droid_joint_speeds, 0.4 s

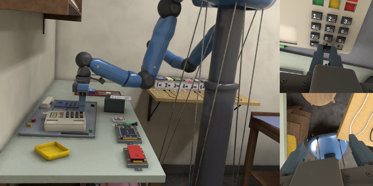R joints -17 28 86 0 -114 17, 567 -66 136, 0 0 -100, 0 -100 0, 94. L joints 78 9 103 0 -112 -12, 161 607 74, 0 0 -100, 92 -39 0, 16. Torso joints 751. Base. Camera -1040 1138 441, 80 -57 -21, -56 -82 8

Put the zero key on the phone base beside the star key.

[0.00, 0.00, 0.00, 0.00, 0.00, 0.00, 0.00, -0.01, -0.01, 0.00, 0.00, 0.00, 0.05, 0.87, 0.000, 0.000, 0.000, 0.000]
